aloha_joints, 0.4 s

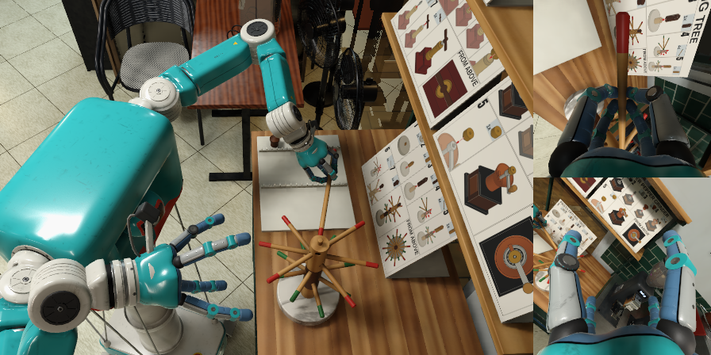R joints 80 74 -13 119 -94 72 -49, 421 -203 1489, 78 58 -24, 58 -81 -8, 126, tips 0 -73 123, 72 0 123, 0 72 123, -72 0 123. L joints 80 77 -71 125 62 -75 -58, 502 287 1130, 62 5 -79, 49 76 43, 13, tips 0 13 122, 13 0 122, 0 -13 122, -13 0 122. Torso joints 525. Base. Camera 543 -460 2054, -17 59 -79, 95 31 2
[1.404, 1.337, -1.231, 2.179, 1.087, -1.301, -1.008, 0.10, 0.000, 0.013, 0.122, 0.013, 0.000, 0.122, 0.000, -0.013, 0.122, -0.013, 0.000, 0.122, 1.397, 1.288, -0.218, 2.076, -1.643, 1.261, -0.853, 1.00, 0.000, -0.073, 0.123, 0.072, 0.000, 0.123, 0.000, 0.072, 0.123, -0.072, 0.000, 0.123, 0.525, 0.000, 0.000, 0.000]

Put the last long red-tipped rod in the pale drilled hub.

[1.415, 1.305, -1.230, 2.175, 1.082, -1.324, -0.987, 0.00, 0.000, 0.000, 0.114, -0.007, 0.001, 0.111, 0.000, 0.006, 0.111, 0.007, 0.001, 0.109, 1.397, 1.288, -0.218, 2.076, -1.643, 1.261, -0.853, 1.00, 0.000, -0.073, 0.123, 0.072, 0.000, 0.123, 0.000, 0.072, 0.123, -0.072, 0.000, 0.123, 0.525, 0.000, 0.000, 0.000]
